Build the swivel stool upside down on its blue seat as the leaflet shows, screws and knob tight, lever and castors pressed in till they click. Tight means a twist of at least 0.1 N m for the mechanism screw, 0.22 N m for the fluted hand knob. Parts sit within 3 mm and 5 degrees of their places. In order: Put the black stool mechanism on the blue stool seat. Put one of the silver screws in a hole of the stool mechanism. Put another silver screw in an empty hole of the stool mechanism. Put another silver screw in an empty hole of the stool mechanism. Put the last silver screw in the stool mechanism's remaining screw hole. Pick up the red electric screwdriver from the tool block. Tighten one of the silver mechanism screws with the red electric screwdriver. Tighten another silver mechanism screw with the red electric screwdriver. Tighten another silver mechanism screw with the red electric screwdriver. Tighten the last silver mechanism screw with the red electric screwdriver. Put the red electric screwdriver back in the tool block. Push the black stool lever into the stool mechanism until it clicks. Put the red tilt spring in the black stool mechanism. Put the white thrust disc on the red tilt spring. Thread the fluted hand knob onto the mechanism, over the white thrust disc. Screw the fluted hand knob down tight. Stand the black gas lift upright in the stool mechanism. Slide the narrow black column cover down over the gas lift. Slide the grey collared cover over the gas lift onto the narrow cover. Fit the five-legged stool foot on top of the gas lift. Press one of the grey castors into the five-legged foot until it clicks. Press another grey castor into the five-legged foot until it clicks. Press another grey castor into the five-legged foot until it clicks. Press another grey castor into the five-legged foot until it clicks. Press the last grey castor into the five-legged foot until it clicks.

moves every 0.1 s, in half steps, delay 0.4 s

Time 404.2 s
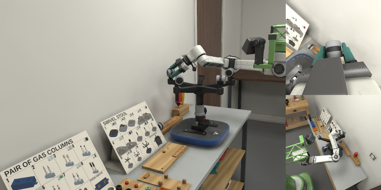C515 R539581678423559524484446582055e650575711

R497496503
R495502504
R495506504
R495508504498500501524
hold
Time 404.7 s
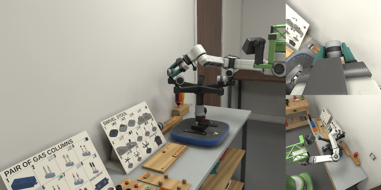C515 R540581678423559525484446582055e650575711

R498504501
hold
hold
hold
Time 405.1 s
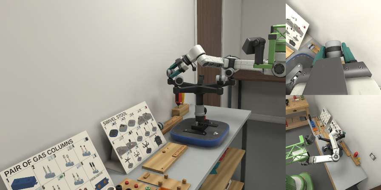C515 R539582679424560524484447583055e650576711

R504496499
R522482492
R542466488
R551460488501498502500
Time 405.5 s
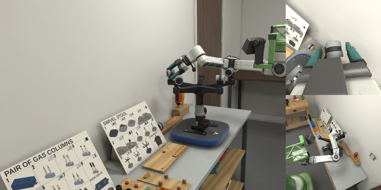C515 R539583679423560524484446583079e650577711

R550462497500494500489
R543468526498482501500
R534474552498470501500e577504547
R524484571498464504500e586514547
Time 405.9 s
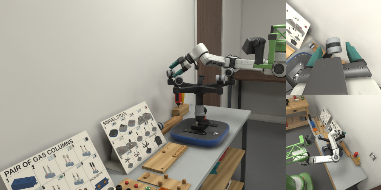C515 R546577677423559524484446583079e653575713

R519486574498462504500
R516490576498462504500
R517490575498462504500
R518490577498462504500
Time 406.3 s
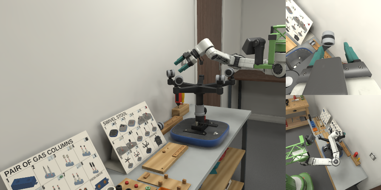C515 R553572686419558509470446579068e667575721

R518490577498462504500
R520492575498462504500
R519500574500462506500
R520518572500462506500e496510498
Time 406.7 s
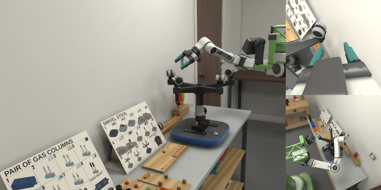C515 R557570702418556485451446569068e679578726

R519542568500464503500e490514495
R516568552500472503500e488528495
R509592535501482502500e493550492
R504604517e505560493
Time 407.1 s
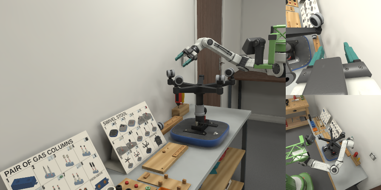C515 R561571718423553463436445554068e681580727

R502608506500498500500e512564492
R500608500e513564491
R500608500e511562488
R500608500e511560485
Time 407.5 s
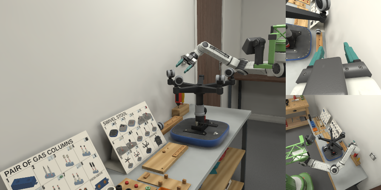C515 R563588726429552452430444544068e680589725

R502606499e510556484
R500608500e506554482
R500608500e503552479
R500608500e499550477
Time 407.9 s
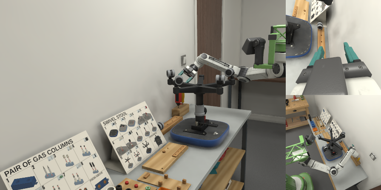C515 R563611726429551452430444544068e682603723

R499606498e498546476
R494604487e492544475
R485596473e486542472
R470572450e480536470
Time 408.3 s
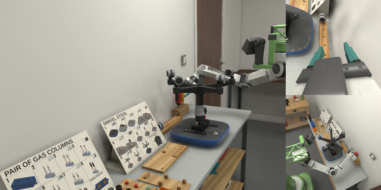C515 R563634726429551452430444544068e683614718

R456546427e476528473
R447524411e473520475
R444510408e472514477
R445502405e466510476
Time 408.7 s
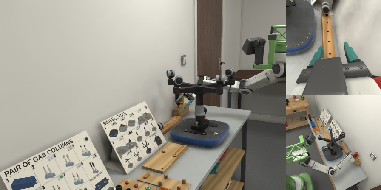C515 R560654721429551452430444544068e680622713

R445502405e462508475
R446504407e460506471
R444504408e455504470
R444502408e454502468
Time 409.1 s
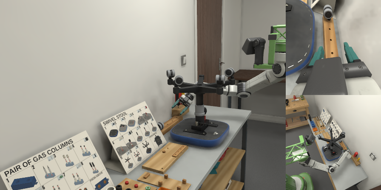C515 R548658702429552452430444544068e673626708

R443504406e452500465
R444504408e449496462
R450504414
R469500445
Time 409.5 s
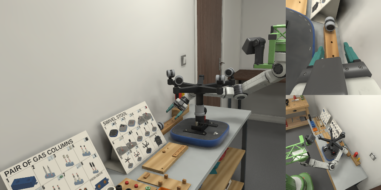C515 R536659682429552452429444544068e664626701

hold
hold
R500498500
hold
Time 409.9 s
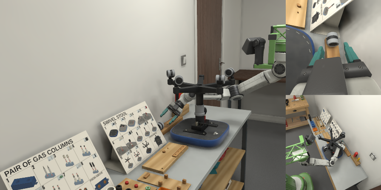C515 R526660665429552452429444544068e654626694

R491510492
R473528484
R465536478
R468528478
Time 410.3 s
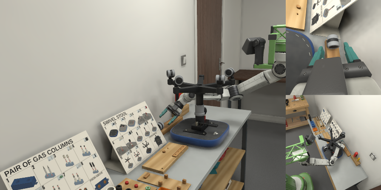C515 R526659665429551452430444544068e654626694

R473522481
R474520483
R481514487
R489506494
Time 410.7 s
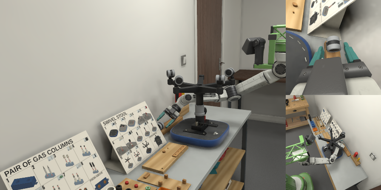C515 R519666661429551452430444544068e647624688

R497500500
hold
R501498502500500500460
R500500500500500500460
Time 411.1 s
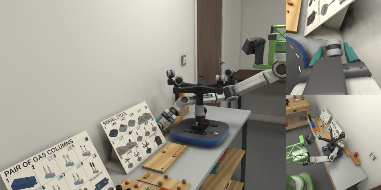C515 R516668658429551452430444544068e642623683

R500500500500500500460
R502500499500500500460
R502498499500500500460
R500498500500500500490
R500498500500500500490
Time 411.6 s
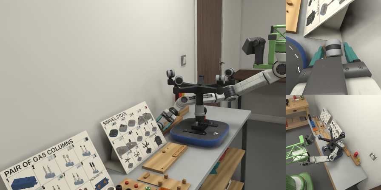C515 R516669658429551452430444544057e642623683

R500498500500500500490
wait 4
R501484502
R501468502
R504460505
R510462515e515490529
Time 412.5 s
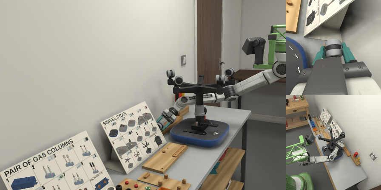C515 R516668658429551452430444544055e642623683

R532474546e534498545
R552486576
R566492591
R566492591
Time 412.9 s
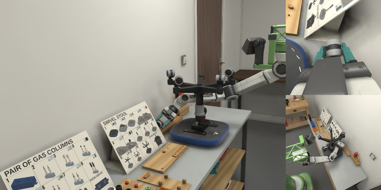C515 R516663659429551452430444544055e644621687

R566492591e560506546
R566494591e558502543
R564494593e554502538
R564494593e550502533
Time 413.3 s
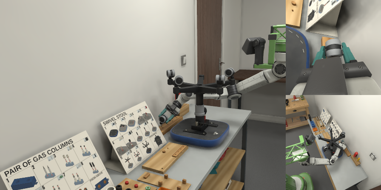C515 R527659675429552452430444544055e656624697

R564492593e547498530
R566492591e545494527
R564492593e542490527
R563488591e538486525
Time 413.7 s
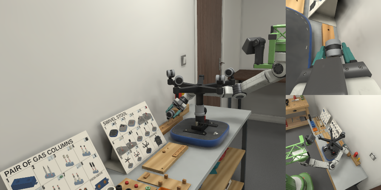C515 R541658694429551452430444544055e668625705

R558468582e533480527
R549440569e529470531
R529412543e522462531
R514396519e514458528
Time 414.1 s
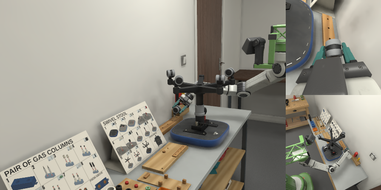C515 R555657714429551452430444544055e678623711

R504388505e507454526
R501386502e502450524
R499386498e500448521
R500386500e496444520
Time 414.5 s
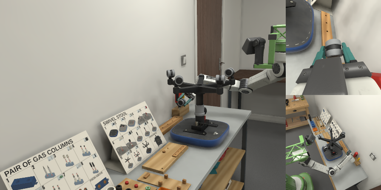C515 R563643726429551452430444544055e683616717

R500386500e492442518
R499386498e490438516
R499386498e489434515
R502386499
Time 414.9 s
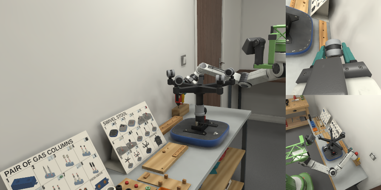C515 R564619726429552452430444544055e683605722

R503388497
R509390492e495438507
R530400480500504500500e522450513
R552418466499508498500e550468518
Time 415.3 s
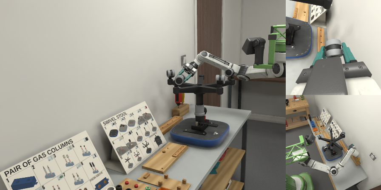C515 R564595726429552452430444544055e681592725

R570448450499510498500
R582476439497512497500
R588496437497512497500e593522513
R591504437497512497500e593524507
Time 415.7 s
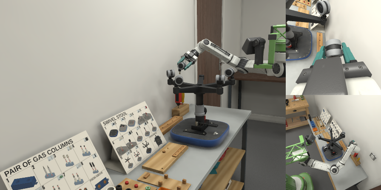C515 R568574723428552454430444545055e685581728

R591512437497508497500e588530501
R587516441497504500500e578532496
R555514463
R521506487500500500500
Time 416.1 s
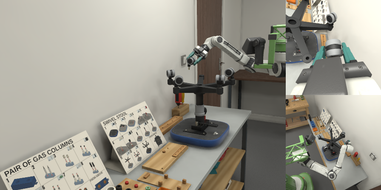C515 R585569711425553460434446552055e704585730

hold
hold
hold
R501510502499502498500
